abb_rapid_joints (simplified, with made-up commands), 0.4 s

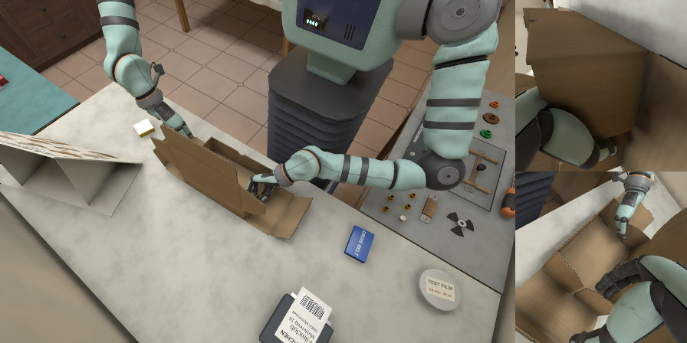R joints 107 61 -131 98 -44 40 91, 452 -237 144, 1 -22 -97, -1 97 -22, 53, tips 13 7 105, 18 72 105, 3 73 105. L joints 35 36 -64 104 21 -45 -1, 452 37 25, 67 7 -74, -10 99 0, 0, tips 11 -31 104, 17 -39 104, 4 -40 104. Torso joints 304. Base. Camera 660 217 684, -39 -31 -87, -59 80 -2
T_ROB_R: MoveAbsJ [106.7,61.3,-131.5,97.7,-44.0,39.6,91.4], v10, fine, tool0;
T_ROB_R: g_MoveTo 53.1;
T_ROB_R: Set_thumb [12.6,6.7,104.5];
T_ROB_R: Set_index [17.9,72.3,105.3];
T_ROB_R: Set_middle [3.4,72.6,105.1];
T_ROB_L: MoveAbsJ [35.2,35.8,-63.9,104.0,20.6,-45.2,-1.1], v10, fine, tool0;
T_ROB_L: g_MoveTo 0.0;
T_ROB_L: Set_thumb [11.1,-30.5,103.7];
T_ROB_L: Set_index [17.4,-39.2,104.5];
T_ROB_L: Set_middle [4.1,-40.3,103.9];
Set_torso [304.1];
Set_base [0.0,0.0,0.0];

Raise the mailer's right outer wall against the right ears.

T_ROB_R: MoveAbsJ [96.9,78.6,-124.1,95.1,-44.8,47.2,80.0], v300, fine, tool0;
T_ROB_R: g_MoveTo 57.9;
T_ROB_R: Set_thumb [12.6,4.5,104.4];
T_ROB_R: Set_index [17.9,73.9,105.2];
T_ROB_R: Set_middle [3.5,74.4,105.0];
T_ROB_L: MoveAbsJ [34.1,35.5,-63.9,102.6,17.7,-42.9,-1.7], v20, fine, tool0;
T_ROB_L: Set_thumb [17.5,-65.6,82.8];
T_ROB_L: Set_index [14.9,-16.0,90.1];
T_ROB_L: Set_middle [4.2,-30.3,97.5];
Set_base [0.1,-0.1,0.0];
